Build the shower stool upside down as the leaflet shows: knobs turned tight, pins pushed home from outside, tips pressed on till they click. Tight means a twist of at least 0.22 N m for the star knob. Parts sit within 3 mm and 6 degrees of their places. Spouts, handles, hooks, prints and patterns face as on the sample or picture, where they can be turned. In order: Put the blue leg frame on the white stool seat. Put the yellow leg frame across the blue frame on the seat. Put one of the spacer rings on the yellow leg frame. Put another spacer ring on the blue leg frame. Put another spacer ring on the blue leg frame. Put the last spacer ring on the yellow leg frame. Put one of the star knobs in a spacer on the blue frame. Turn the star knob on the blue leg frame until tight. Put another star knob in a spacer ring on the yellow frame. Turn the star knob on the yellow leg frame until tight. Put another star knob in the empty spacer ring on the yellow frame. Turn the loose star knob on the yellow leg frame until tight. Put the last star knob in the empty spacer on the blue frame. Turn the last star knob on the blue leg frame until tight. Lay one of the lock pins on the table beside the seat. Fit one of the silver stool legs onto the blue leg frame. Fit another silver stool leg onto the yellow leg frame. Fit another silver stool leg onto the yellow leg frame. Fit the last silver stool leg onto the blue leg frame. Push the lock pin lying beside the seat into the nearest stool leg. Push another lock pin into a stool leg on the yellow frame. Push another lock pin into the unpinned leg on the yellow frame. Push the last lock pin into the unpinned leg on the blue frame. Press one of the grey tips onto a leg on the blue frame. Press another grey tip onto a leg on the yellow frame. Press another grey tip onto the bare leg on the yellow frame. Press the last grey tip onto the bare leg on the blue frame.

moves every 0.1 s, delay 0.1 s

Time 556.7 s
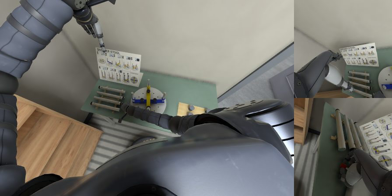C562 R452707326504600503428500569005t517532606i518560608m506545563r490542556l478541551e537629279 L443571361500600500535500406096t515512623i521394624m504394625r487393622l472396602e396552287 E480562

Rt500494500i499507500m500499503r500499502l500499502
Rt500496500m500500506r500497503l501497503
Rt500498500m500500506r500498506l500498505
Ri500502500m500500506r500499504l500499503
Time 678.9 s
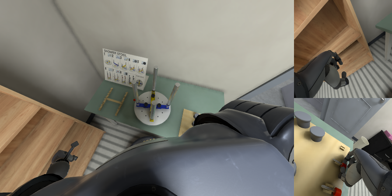C562 R600704263502600505592500461001t518536605i518559608m507544565r490541557l479540552e585606210 L384673242500600500594500467014t517473606i517433608m506456574r490460566l479461560e419599158 E480562

R492472502501499502500m500501498r499501499l500501499
R481468506501498505500e511483491
R470471510502496507500e512486495
R461477513503495509500r500501499l500501499e507492497
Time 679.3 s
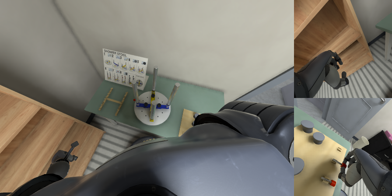C562 R592692266496600507593507464001t518536605i518559608m507545563r490542557l478541551e588600206 L384673242500600500594500467014t517473606i517433608m506456574r490460566l479461560e419599158 E480562

R455481515504495511500e505496500
R453482515504495513500e503499501
R454482515504495513500e499501501
R454482515504496514500e496503500
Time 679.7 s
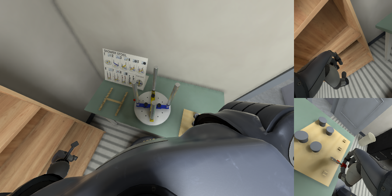C562 R574684271480597511593522470001t518536605i518559608m507545563r490542556l478542551e589599206 L384673242500600500594500467014t517473606i517433608m506456574r490460566l479461560e419599158 E480562

R454483516505496515500e495504500
R455484516506497517500e495504500
R457485516507498518500e496502499
R460486514507499518500e500501501
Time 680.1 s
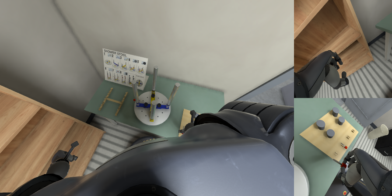C562 R552675278455588518585548478001t518536605i518559608m507545563r490542556l478542551e586601206 L384673242500600500594500467014t517473606i517433608m506456574r490460566l479461560e419599158 E480562

R463489512506500518500e506499503
R465492509506499518500e506498503
R466494506505498518500
R466497502504496519500
